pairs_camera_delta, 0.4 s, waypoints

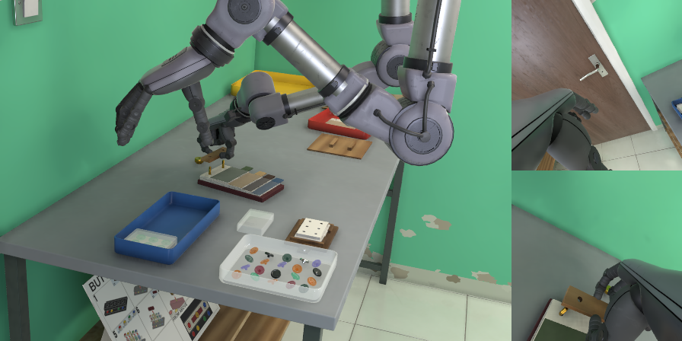R -98 -34 1692, -9 92 39, -75 -32 58, 11, tips 15 27 108, 22 63 110, 5 44 63, -12 42 56, -28 40 51. L -130 -51 990, -6 93 35, 100 6 3, 96, tips 15 12 123, 26 -105 124, 5 -106 125, -16 -106 122, -40 -102 103. Base. Camera 626, 6 -93 -35

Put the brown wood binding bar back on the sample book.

R: position x=+1 y=+17 z=-2 rotation rx=+0.3 ry=-0.1 rz=+0.3 grip=-11 thumb thumb_x=+2 thumb_y=+9 thumb_z=-3 index index_x=-1 index_y=-9 index_z=-5 middle middle_x=+0 middle_y=+0 middle_z=+0 ring ring_x=+0 ring_y=+0 ring_z=+0 little little_x=+0 little_y=+0 little_z=+0 | L: position x=+0 y=+0 z=+0 | base forward=+0 left=+0 turn_left=+0.0
